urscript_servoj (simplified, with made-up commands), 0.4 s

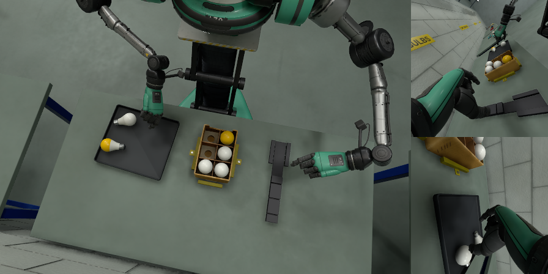R joints -11 56 -42 136 -22 -68 30, 324 -213 947, 32 -49 -81, 87 50 4, 42, tips 15 7 124, 15 86 125, 6 43 74, -10 41 66, -22 39 59. L joints 8 61 -6 81 121 -80 -88, 413 363 1033, 11 -36 -93, -23 90 -38, 43, tips 15 -7 124, 15 -86 126, 7 -44 74, -10 -40 66, -21 -39 59. Torso joints 418. Base. Camera 651 85 1941, -28 -6 -96, -20 98 -1
right: servoj([-0.1941, 0.9758, -0.7281, 2.3699, -0.3842, -1.1857, 0.5276])
right: rq_move(143)
right: set_thumb([0.015, 0.007, 0.124])
right: set_index([0.015, 0.086, 0.125])
right: set_middle([0.006, 0.043, 0.074])
right: set_ring([-0.010, 0.041, 0.066])
right: set_little([-0.022, 0.039, 0.059])
left: servoj([0.1321, 1.0671, -0.1107, 1.4082, 2.1054, -1.3955, -1.5399])
left: rq_move(141)
left: set_thumb([0.015, -0.007, 0.124])
left: set_index([0.015, -0.086, 0.126])
left: set_middle([0.007, -0.044, 0.074])
left: set_ring([-0.010, -0.040, 0.066])
left: set_little([-0.021, -0.039, 0.059])
set_torso([0.418])
set_base([0.000, 0.000, 0.0000])

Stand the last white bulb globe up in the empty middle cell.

right: servoj([-0.2747, 1.0744, -0.6047, 2.3665, -0.2598, -1.2156, 0.6643])
right: set_thumb([0.014, 0.007, 0.124])
right: set_index([0.015, 0.087, 0.125])
right: set_middle([0.006, 0.044, 0.073])
right: set_ring([-0.010, 0.041, 0.065])
right: set_little([-0.021, 0.039, 0.059])
left: set_index([0.014, -0.087, 0.126])
left: set_little([-0.022, -0.039, 0.059])
set_base([0.000, 0.000, 0.0001])
